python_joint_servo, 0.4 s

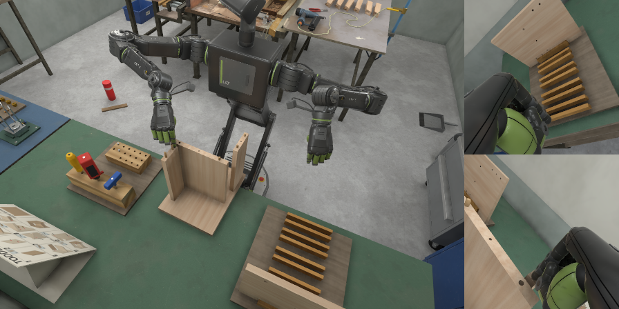R joints 108 44 -99 114 62 -43 57, 520 -46 1098, 25 26 -93, 80 49 35, 0, tips 21 43 80, 18 44 123, 6 44 74, -10 40 67, -22 39 60. L joints 109 92 -82 131 74 -92 49, 359 401 1091, -3 10 -100, -96 -26 0, 0, tips 21 -44 81, 18 -47 124, 6 -43 74, -9 -40 66, -22 -39 60. Torso joints 417. Base. Camera 990 356 1778, -60 -23 -77, -42 91 6
right.servo_j([1.892, 0.765, -1.735, 1.982, 1.084, -0.749, 0.999])
right.gripper.move(0.000)
right.move_thumb(0.021, 0.043, 0.080)
right.move_index(0.018, 0.044, 0.123)
right.move_middle(0.006, 0.044, 0.074)
right.move_ring(-0.010, 0.040, 0.067)
right.move_little(-0.022, 0.039, 0.060)
left.servo_j([1.898, 1.613, -1.434, 2.291, 1.297, -1.602, 0.848])
left.gripper.move(0.000)
left.move_thumb(0.021, -0.044, 0.081)
left.move_index(0.018, -0.047, 0.124)
left.move_middle(0.006, -0.043, 0.074)
left.move_ring(-0.009, -0.040, 0.066)
left.move_little(-0.022, -0.039, 0.060)
torso.move(0.417)
base.move(0.000, 0.000, 0.000)

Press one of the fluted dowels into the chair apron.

right.servo_j([1.971, 0.750, -1.730, 1.942, 1.220, -0.775, 0.926])
right.move_thumb(0.021, 0.045, 0.081)
right.move_index(0.016, 0.053, 0.126)
right.move_ring(-0.010, 0.040, 0.066)
right.move_little(-0.022, 0.038, 0.060)
left.servo_j([1.897, 1.614, -1.435, 2.291, 1.296, -1.600, 0.849])
left.move_index(0.018, -0.048, 0.125)
left.move_middle(0.007, -0.044, 0.074)
